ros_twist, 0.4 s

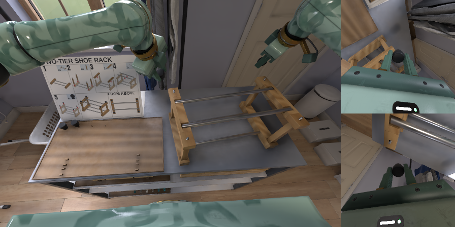R 579 -386 287, 42 -4 -91, -55 79 -29, 30. L 525 10 290, 37 -24 -90, 74 -50 44, 30. Base. Camera 123 -5 595, 59 -3 -81, -5 -100 0

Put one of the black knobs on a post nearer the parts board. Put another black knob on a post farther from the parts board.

right_twist: {linear: {x: 0.000, y: 0.000, z: 0.000}, angular: {x: 0.00, y: 0.00, z: 0.00}}
right_gripper: {position: 0.020}
left_twist: {linear: {x: 0.000, y: 0.000, z: 0.000}, angular: {x: 0.00, y: 0.00, z: 0.00}}
left_gripper: {position: 0.000}
cmd_vel: {linear: {x: -0.013, y: -0.121}, angular: {z: 0.001}}
